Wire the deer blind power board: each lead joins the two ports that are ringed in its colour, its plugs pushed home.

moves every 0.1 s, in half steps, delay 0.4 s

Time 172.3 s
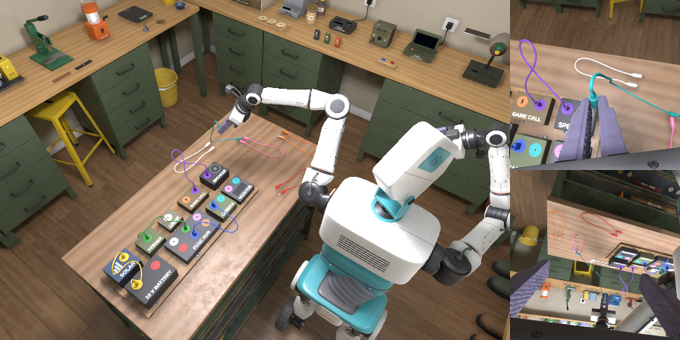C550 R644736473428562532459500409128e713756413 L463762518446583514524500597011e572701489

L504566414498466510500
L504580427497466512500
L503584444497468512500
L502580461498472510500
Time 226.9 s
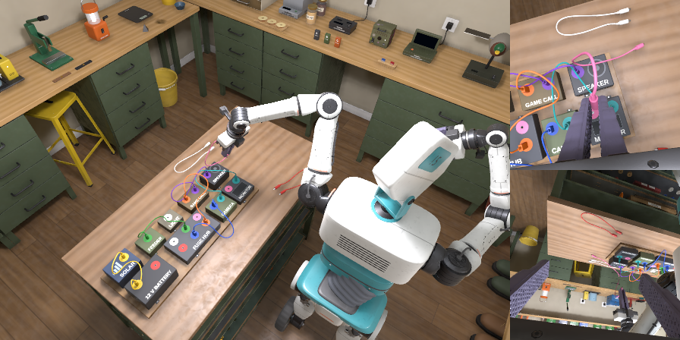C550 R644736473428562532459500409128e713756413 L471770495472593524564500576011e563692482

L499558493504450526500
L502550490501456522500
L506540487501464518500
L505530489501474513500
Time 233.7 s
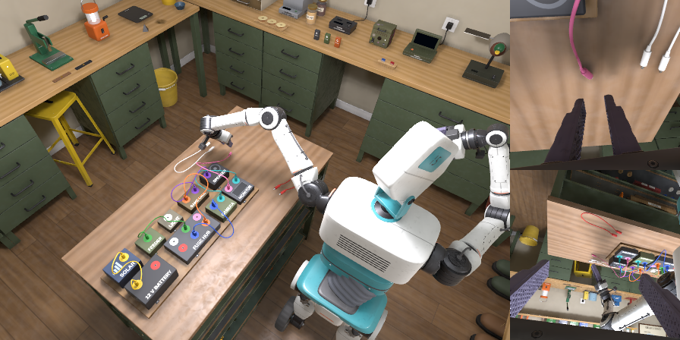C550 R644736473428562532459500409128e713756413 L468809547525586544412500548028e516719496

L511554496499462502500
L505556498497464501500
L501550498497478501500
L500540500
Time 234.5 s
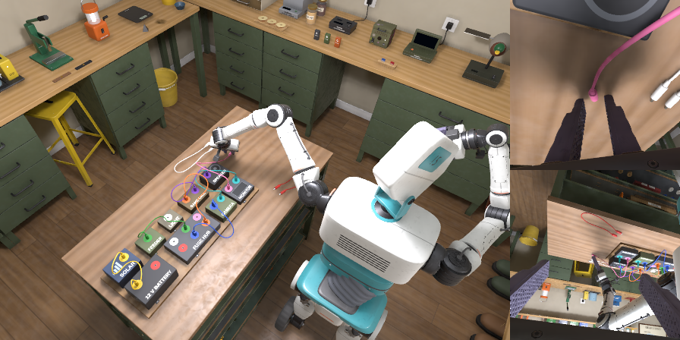C550 R644736473428562532459500409128e713756413 L470824547509587548402500519028e522719498

hold
hold
hold
hold
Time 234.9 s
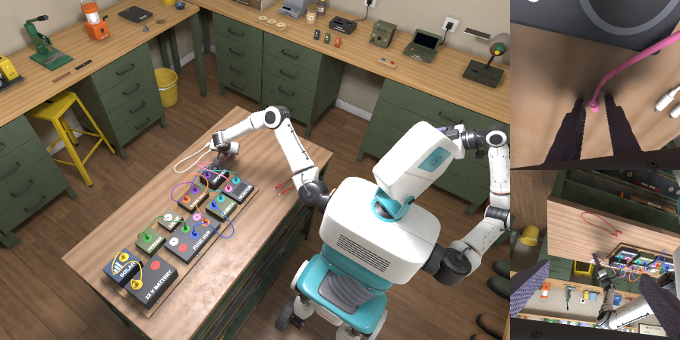C550 R644736473428562532459500409128e713756413 L470827547510587548402500520028e520721499

hold
L497472497
L495440491497498501500
L495410482488494501500
L491392476481492503500e554460498
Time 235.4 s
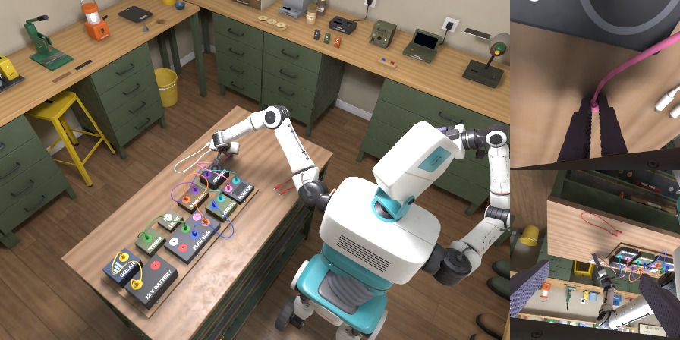C550 R644736473428561532459500409128e713756413 L470827547509587548402500520011e520721499

L490386469479490504500
L486386463479490504500
L483390455478490501500
L480396447478490501500
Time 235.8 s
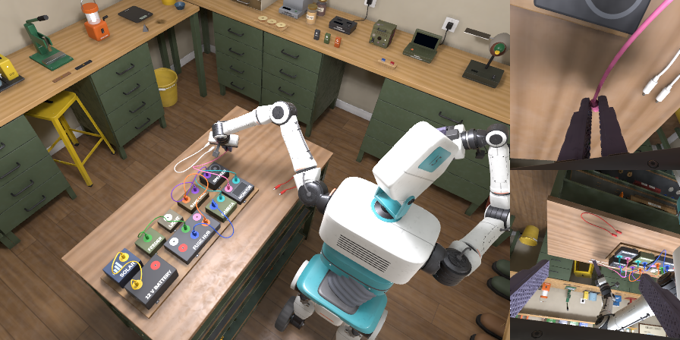C550 R644736473428562532459500409128e713756413 L469812544507590543401500517011e526716499

L476402436478490501500
L473410429478490501500
L469420418478492501500
L466430410478492501500
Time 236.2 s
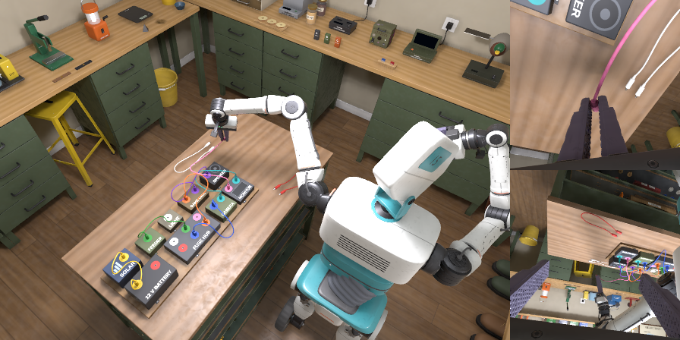C550 R644736473428561532459500409128e713756413 L466787535502596528400500509011e536709498

L464438405477490498500e463488475
L462444399477490498500e458490472
L461452397478490499500e457494474
L461456397478490501500e455496473
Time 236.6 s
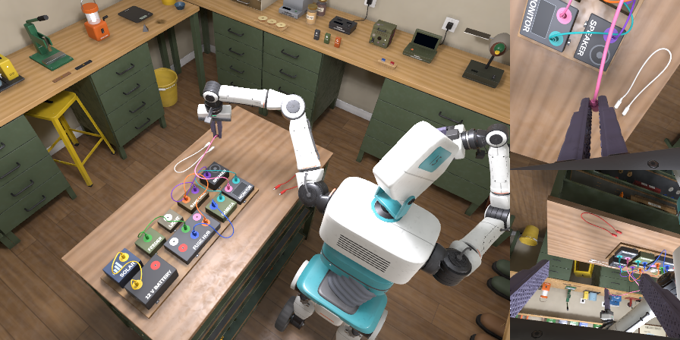C550 R644736473428561532459500409128e713756413 L460767518500599512400499502011e534706495

L460460394476490500500
L459468391477490498500
L460482390477490496500
L460500390477490496500
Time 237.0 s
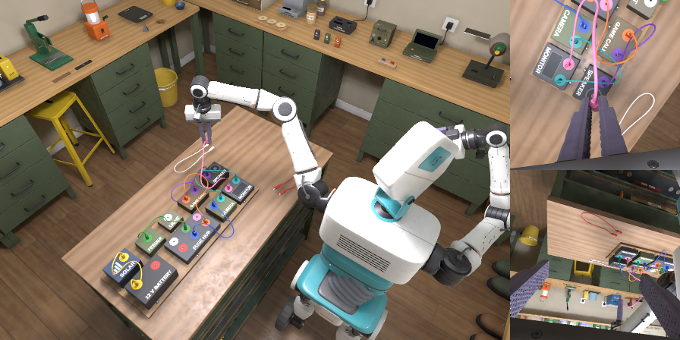C550 R644736473428561532459500409128e713756413 L451755495500600495400500494011e525704489

L461530397477490498500
L463558407477490498500
L471582423477492496500
L477598439477492496500e470566528
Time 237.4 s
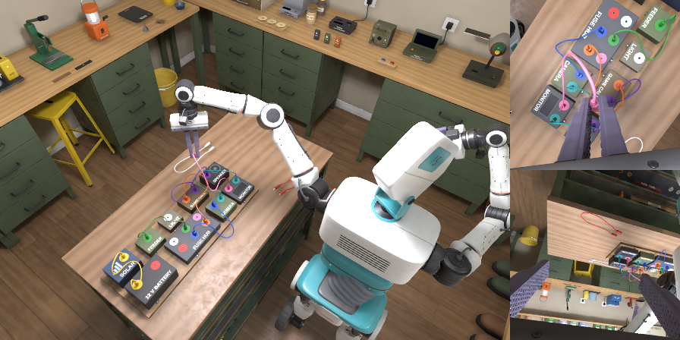C550 R644736473428561532459500409128e713756413 L442749471504598478401500486011e513705481

L483610455477490496500e471576531
L486614467477490496500e470572522
L490608478480490495500
L495596487485492495500
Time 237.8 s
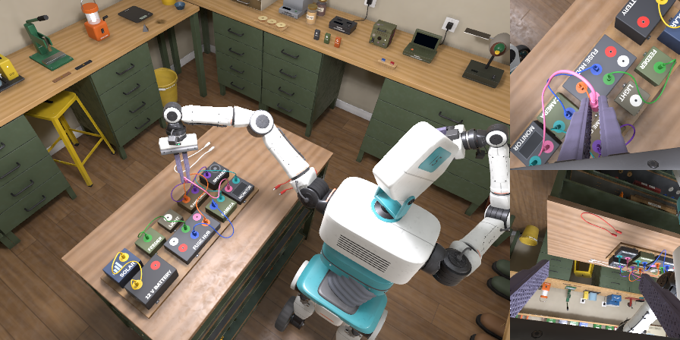C550 R644736473428561532459500409128e713756413 L435763451509592463402501478011e504712480

L497578492488494497500
L500556496490496498500
L500530500
hold
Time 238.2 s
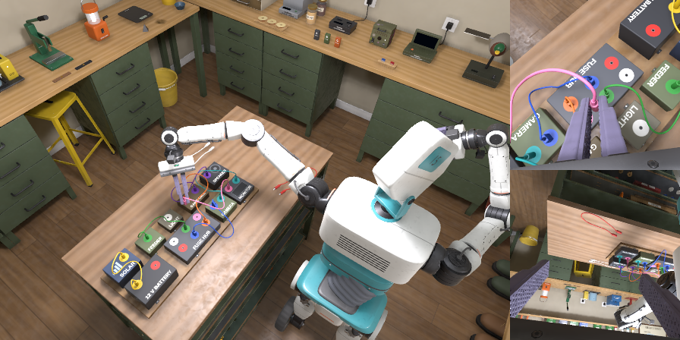C550 R643736473428562532459500409128e713756413 L433787445516584449404500471011e498728485

L500500500
hold
hold
L503514503
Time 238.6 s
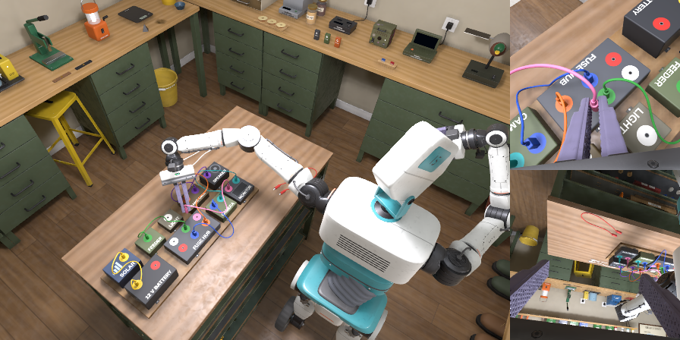C550 R643736473428562532459500409128e713756413 L432798444518581444405500468011e495736485

L507530508
L508538510498500499500
L507538510
L506536507
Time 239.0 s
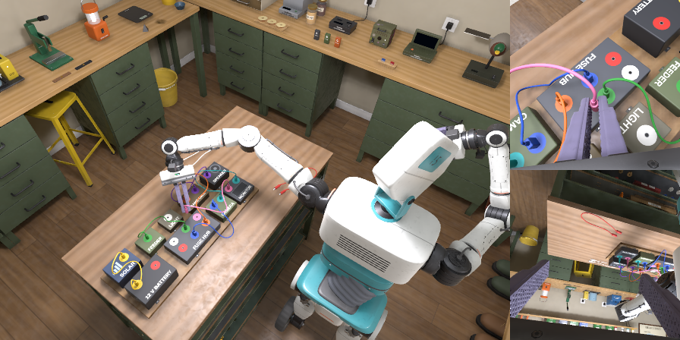C550 R644736473428561532459500409128e713756413 L433798444518581444405500469011e495736485

L506530505
L503522503
L502514501
L510508502
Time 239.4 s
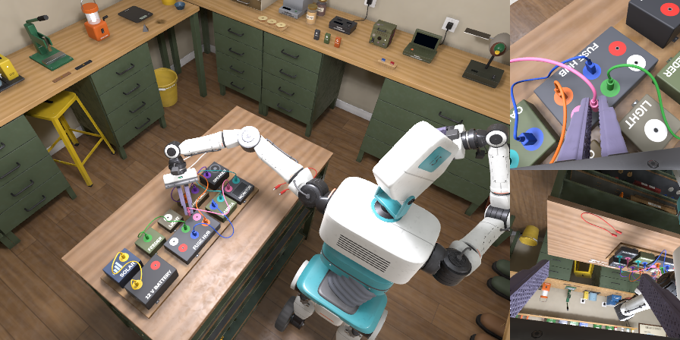C550 R644736473428562532459500409128e713756413 L434807446519580444405500468011e495738486

L521502507
L526498510
L525500509
L519500506
